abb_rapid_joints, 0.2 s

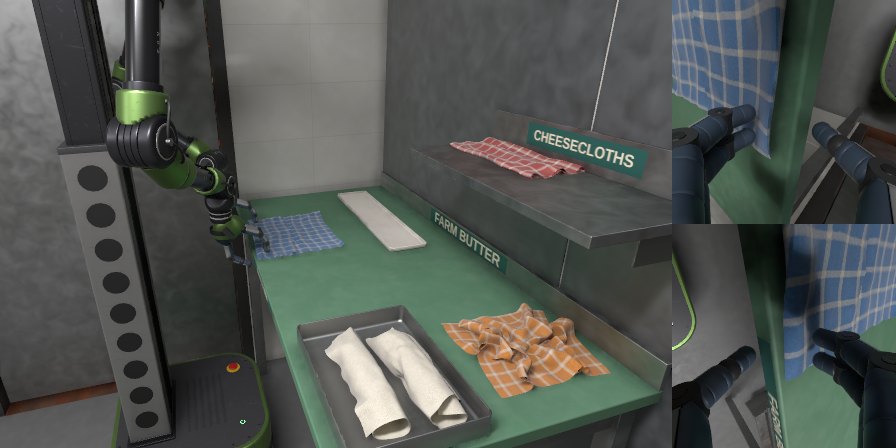R joints -61 -25 90 2 -66 60, 245 -73 805, 62 0 -79, 79 0 62, 49, tips 0 -34 146, 12 33 147, -12 33 147. L joints -36 -33 94 1 -62 35, 248 160 805, 61 0 -79, -79 0 -61, 49, tips 0 34 146, 12 -33 147, -12 -32 147. Torso joints 818. Base. Camera 103 -1269 1393, 28 88 -39, 95 -31 -1
T_ROB_R: MoveAbsJ [-61.1,-24.9,89.9,1.7,-66.0,60.4], vmax, fine, tool0;
T_ROB_R: g_MoveTo 49.3;
T_ROB_R: Set_thumb [0.0,-33.7,145.6];
T_ROB_R: Set_index [11.5,32.6,146.8];
T_ROB_R: Set_middle [-11.5,32.7,146.6];
T_ROB_L: MoveAbsJ [-35.6,-33.2,93.8,1.4,-62.3,35.3], vmax, fine, tool0;
T_ROB_L: g_MoveTo 49.3;
T_ROB_L: Set_thumb [0.0,33.8,145.7];
T_ROB_L: Set_index [11.5,-32.7,146.7];
T_ROB_L: Set_middle [-11.5,-32.5,146.8];
Set_torso [817.8];
Set_base [0.0,0.0,0.0];

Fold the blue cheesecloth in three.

T_ROB_R: MoveAbsJ [-60.8,-24.1,87.0,1.9,-64.0,59.9], vmax, fine, tool0;
T_ROB_R: g_MoveTo 49.9;
T_ROB_R: Set_thumb [0.0,-33.6,145.7];
T_ROB_R: Set_index [11.5,32.5,146.8];
T_ROB_R: Set_middle [-11.5,32.5,146.7];
T_ROB_L: MoveAbsJ [-35.1,-32.1,90.8,1.5,-60.6,34.6], vmax, fine, tool0;
T_ROB_L: g_MoveTo 49.9;
T_ROB_L: Set_thumb [0.0,33.6,145.8];
T_ROB_L: Set_index [11.5,-32.5,146.8];
T_ROB_L: Set_middle [-11.5,-32.8,146.8];
Set_base [0.0,-0.1,0.0];
